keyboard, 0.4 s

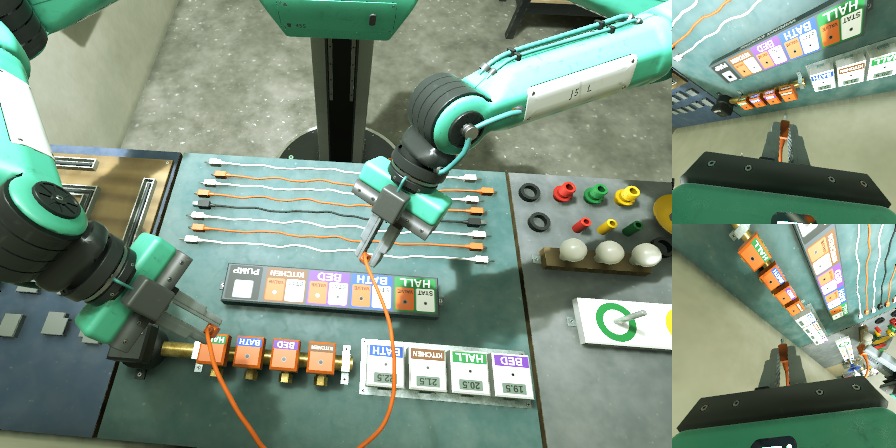R -160 471 94, 53 81 -24, 47 -5 88, 12. L 44 497 199, -37 80 -47, 79 1 -61, 12. Base. Camera 747, 0 90 44, 100 0 0

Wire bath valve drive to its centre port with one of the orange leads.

R> f78 s2 k6 e1 l7 x12 L> f82 w4 k7 q3 j5 x12
